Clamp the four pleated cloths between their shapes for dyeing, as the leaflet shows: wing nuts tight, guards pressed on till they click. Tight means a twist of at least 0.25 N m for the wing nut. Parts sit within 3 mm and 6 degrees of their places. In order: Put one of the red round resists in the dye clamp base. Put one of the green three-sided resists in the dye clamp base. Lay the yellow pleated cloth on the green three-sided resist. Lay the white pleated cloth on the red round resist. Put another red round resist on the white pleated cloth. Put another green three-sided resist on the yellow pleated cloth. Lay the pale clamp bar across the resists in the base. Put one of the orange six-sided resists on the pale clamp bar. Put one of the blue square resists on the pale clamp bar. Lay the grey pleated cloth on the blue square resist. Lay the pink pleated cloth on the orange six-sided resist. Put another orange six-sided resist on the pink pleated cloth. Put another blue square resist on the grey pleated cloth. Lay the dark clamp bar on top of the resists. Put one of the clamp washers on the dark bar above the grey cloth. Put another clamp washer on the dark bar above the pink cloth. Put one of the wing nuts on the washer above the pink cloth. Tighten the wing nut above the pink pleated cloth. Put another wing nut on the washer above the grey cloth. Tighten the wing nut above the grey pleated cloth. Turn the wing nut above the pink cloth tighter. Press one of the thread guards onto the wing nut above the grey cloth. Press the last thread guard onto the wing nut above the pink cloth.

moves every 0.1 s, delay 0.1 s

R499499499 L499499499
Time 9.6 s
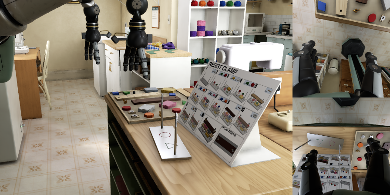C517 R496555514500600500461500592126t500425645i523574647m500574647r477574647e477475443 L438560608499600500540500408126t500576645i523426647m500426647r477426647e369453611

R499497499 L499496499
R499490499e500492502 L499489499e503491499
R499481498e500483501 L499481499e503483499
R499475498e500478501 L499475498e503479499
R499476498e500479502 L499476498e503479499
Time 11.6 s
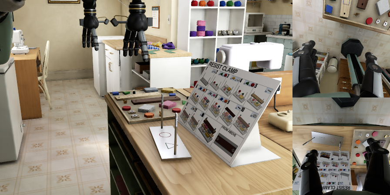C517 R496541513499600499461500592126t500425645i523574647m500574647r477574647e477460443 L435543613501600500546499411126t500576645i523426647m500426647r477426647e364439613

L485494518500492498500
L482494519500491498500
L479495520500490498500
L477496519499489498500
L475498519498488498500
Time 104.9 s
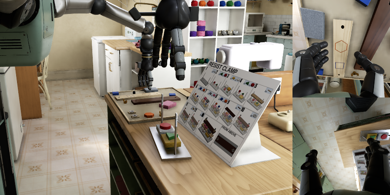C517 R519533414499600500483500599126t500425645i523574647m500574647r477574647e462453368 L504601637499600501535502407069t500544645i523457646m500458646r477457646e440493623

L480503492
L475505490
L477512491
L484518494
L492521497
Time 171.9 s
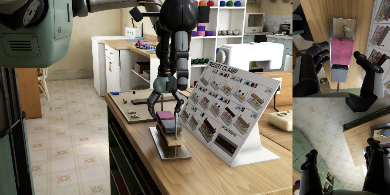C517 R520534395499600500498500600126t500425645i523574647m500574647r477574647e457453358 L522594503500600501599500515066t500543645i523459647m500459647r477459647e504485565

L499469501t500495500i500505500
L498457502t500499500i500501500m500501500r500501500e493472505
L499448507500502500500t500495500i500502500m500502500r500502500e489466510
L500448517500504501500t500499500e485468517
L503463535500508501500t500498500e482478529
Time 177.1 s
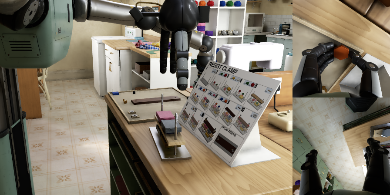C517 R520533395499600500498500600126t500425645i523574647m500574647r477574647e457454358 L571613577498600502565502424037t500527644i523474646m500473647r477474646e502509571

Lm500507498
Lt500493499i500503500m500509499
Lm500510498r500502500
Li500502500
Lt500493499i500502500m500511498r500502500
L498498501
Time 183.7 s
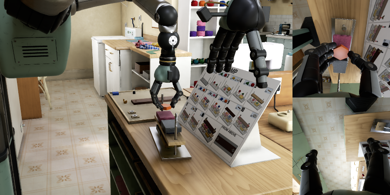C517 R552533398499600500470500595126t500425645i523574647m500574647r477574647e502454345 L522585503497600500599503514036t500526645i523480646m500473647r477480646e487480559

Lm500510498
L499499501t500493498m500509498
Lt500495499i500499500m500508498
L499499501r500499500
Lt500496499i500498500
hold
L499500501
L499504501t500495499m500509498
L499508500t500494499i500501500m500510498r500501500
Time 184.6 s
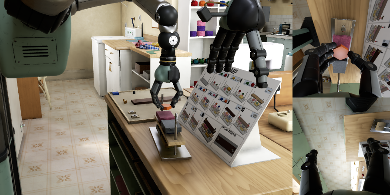C517 R552533398499600500470500595126t500425645i523574647m500574647r477574647e502454345 L522585503497600500599503514036t500526645i523479646m500473647r477480646e487480559

L498511500
L498511501t500493498
L499508501t500494498m500508498
L499504500r500499500
L499502500t500496499i500499500
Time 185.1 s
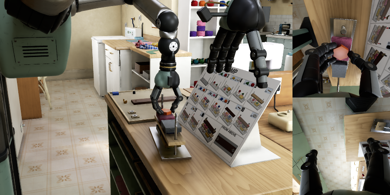C517 R552533398499600500470500595126t500425645i523574647m500574647r477574647e502454345 L522590503497600500599503514035t500526645i523480646m500473647r477480646e488484558

Lm500508498
Lt500495499m500509498
Lt500494499i500501500m500510498r500501500
Lt500495499i500501500m500508498
Lt500498500m500503500r500501500
Lt500501500i500499500m500499500r500499500
Li500498500r500498500
Lt500501500m500499500
Lt500501500i500498500m500499500r500498500
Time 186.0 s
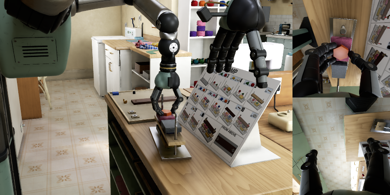C517 R552533398499600500470500595126t500425645i523574647m500574647r477574647e502454345 L522591503497600500599503514039t500527646i523478646m500471648r477478646e488484558

Lt500503500i500496500m500497500r500496500
Lt500507499i500492500m500494499r500492500
Lt500508499i500490500m500493499r500489500
Lm500496499
Lt500503500i500495501m500499500
Lm500502500
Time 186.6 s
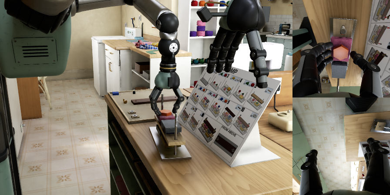C517 R552533398499600500470500595126t500425645i523574647m500574647r477574647e502454345 L522591503497600500599503514052t500535645i523469646m500465647r477468646e488484558

hold
Li500499500r500499501
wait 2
L498492501i500501500
L498482500t500496499i500502499m500502499r500502499
L499466500t500498500i500502500m500502500r500502500
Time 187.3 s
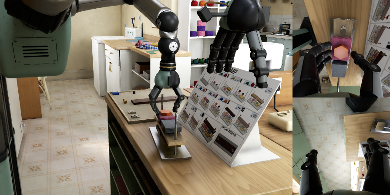C517 R552534398499600500470500595126t500425645i523574647m500574647r477574647e502454345 L522587503497600500599503514050t500535645i523467647m500467647r477466647e488482559

L498454504t500497500e490470503
L495451518t500494499i500503500m500503500r500503500
L493457534t500500501i500501500m500501500r500501500e473468520
L491477549500499500500t500501500e469477526
L489497559i500499500m500499500e468492530
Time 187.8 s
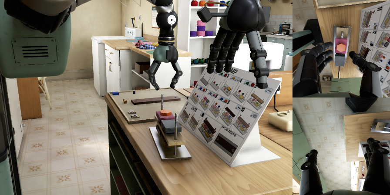C517 R552533398499600500470500595126t500425645i523574647m500574647r477574647e502454345 L520567516498600500599502515045t500532645i523469646m500469646r477469647e476466568

L488507563e468503532
L489509563e469508530
L490509563501499500500e469514530
L489508562e469514526
L488509562e471511521
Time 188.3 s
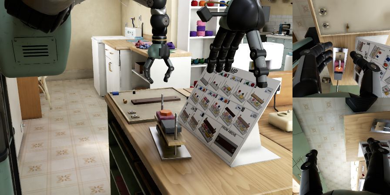C517 R552533398499600500470500595126t500425645i523574647m500574647r477574647e502454345 L515571550497600500599503516047t500533645i523469646m500469646r477469647e457471585

L488508561e472509518
L487508561500499500500e474509515
L485509561e475509513
L483510559e477509511
L480510559e478511510
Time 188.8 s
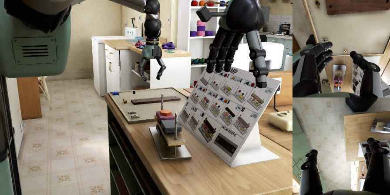C517 R552533398499600500470500595126t500425645i523574647m500574647r477574647e502454345 L508576584497600499599503517047t500533645i523469646m500469646r477469647e442476594

L477510557501499499500e477514510
L474510557e476518510
L469511555e478517508
L465511552e479514506
L462511548501499500500e474516506
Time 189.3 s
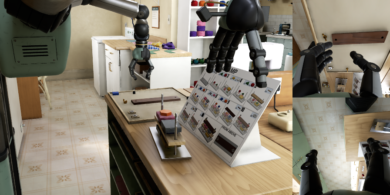C517 R552533398499600500470500595126t500425645i523574647m500574647r477574647e502454345 L494583614498600499598502517047t500533645i523469646m500469646r477469647e428484599

L458511545e473518505
L453512541e474514503
L453512538e475514502
L454515536e479515501
L455521534501499500500e484514500
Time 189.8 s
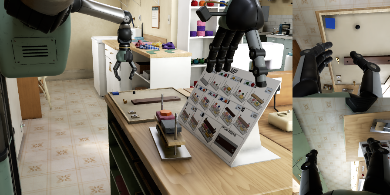C517 R552533398499600500470500595126t500425645i523574647m500574647r477574647e502454345 L470590637498600499598502518047t500533645i523469646m500469646r477469647e413493600

L466526526e493513500
L479527516e501511501
L491522506e505509500
L498515500
L500507498
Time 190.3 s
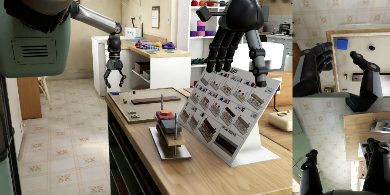C517 R552533399499600500470500595126t500425645i523574647m500574647r477574647e502454345 L459603645498600499598502519047t500533645i523469646m500469646r477469647e411498600

hold
hold
hold
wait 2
L500498498
L500498497
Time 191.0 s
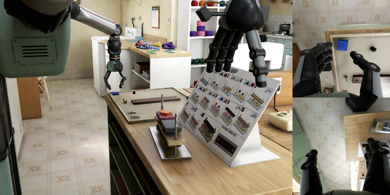C517 R552533399499600500470500595126t500425645i523574647m500574647r477574647e502454345 L460604645498600500598502519047t500533645i523469646m500469646r477469647e411498600

L500498497
hold
hold
L500504500
L501509500
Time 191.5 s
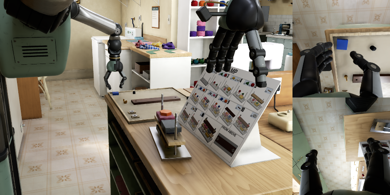C517 R552533398499600500470500595126t500425645i523574647m500574647r477574647e502454345 L460604645498600500598502519047t500533645i523469646m500469646r477469647e412498600

L500513500499500501500
L500514500
L500510499
L500505499
L503501500e505505499
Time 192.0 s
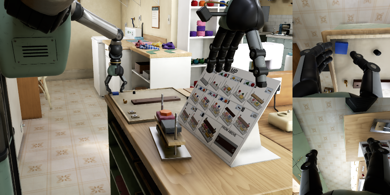C517 R552533399499600500470500595126t500425645i523574647m500574647r477574647e502454345 L460610645497600499598503519047t500533645i523469646m500469646r477469647e416500600

L507500500
L509499501
L510498501
L508499501
L506500500
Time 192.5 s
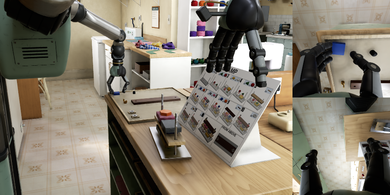C517 R552533399499600500470500595126t500425645i523574647m500574647r477574647e502454346 L465611646497600499598503519047t500533645i523469646m500468646r477469647e421502600

L503503500
L501504499
L500503499
hold
hold
